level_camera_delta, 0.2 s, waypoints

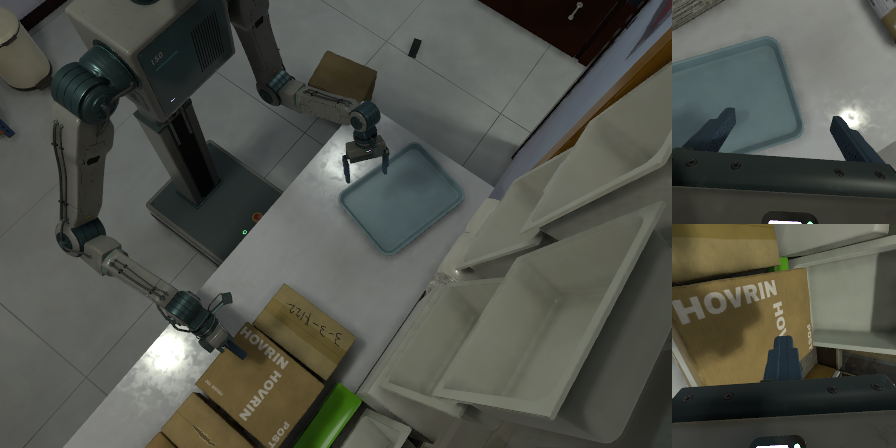R -163 1358 122, 63 62 -46, 45 -78 -44, 0. L 184 1368 666, 13 90 -41, -96 0 -29, 110. Camera 1614, 6 94 34, 100 -7 0

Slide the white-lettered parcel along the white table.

R508502480533515498501 L500500500500500500500
